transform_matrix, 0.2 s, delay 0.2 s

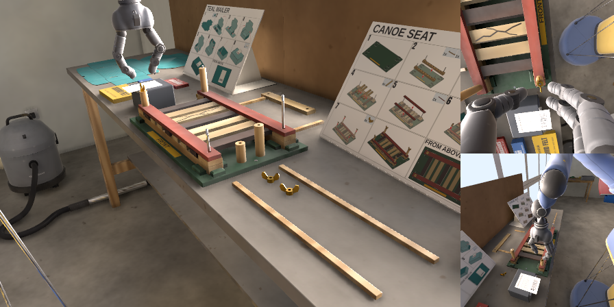R 589 173 984, 0 0 -100, -98 21 0, 37, tips 0 -30 176, 15 29 178, -15 29 178. Base. Camera 256 -958 1244, 42 80 -43, 86 -50 -8
matrix: -0.206 -0.978 0.003 0.589 -0.978 0.206 -0.001 0.173 0.000 -0.003 -1.000 0.984; gripper: 0.037; thumb: 0.000 -0.030 0.176; index: 0.015 0.029 0.178; middle: -0.015 0.029 0.178
base: 0.000 0.000 0.000

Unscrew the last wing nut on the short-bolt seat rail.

matrix: -0.164 -0.986 -0.004 0.583 -0.986 0.164 0.002 0.171 -0.002 0.004 -1.000 0.966
